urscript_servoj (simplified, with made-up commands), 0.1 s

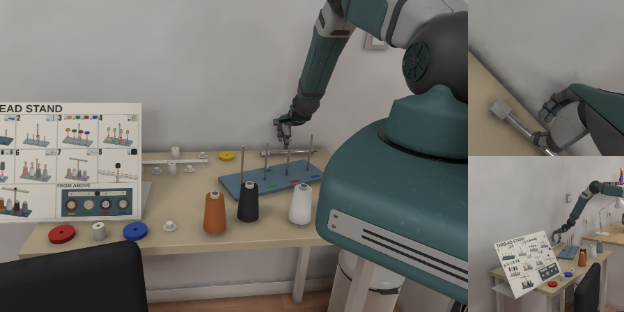R joints 46 71 80 -17 -4, 538 -485 837, 8 -14 -99, 72 -68 16, 27, tips 15 26 124, 24 68 125, 7 68 125. Torso joints 760. Base. Camera 22 497 1309, 54 -72 -44, -79 -61 3
servoj([0.8114, 1.2408, 1.3987, -0.3015, -0.0697])
rq_move(183)
set_thumb([0.015, 0.026, 0.124])
set_index([0.024, 0.068, 0.125])
set_middle([0.007, 0.068, 0.125])
set_torso([0.760])
set_base([0.000, 0.000, 0.0000])

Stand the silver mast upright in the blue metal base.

servoj([0.8114, 1.2537, 1.3887, -0.3042, -0.0697])
rq_move(182)
set_thumb([0.015, 0.025, 0.124])
set_base([0.000, 0.000, 0.0001])
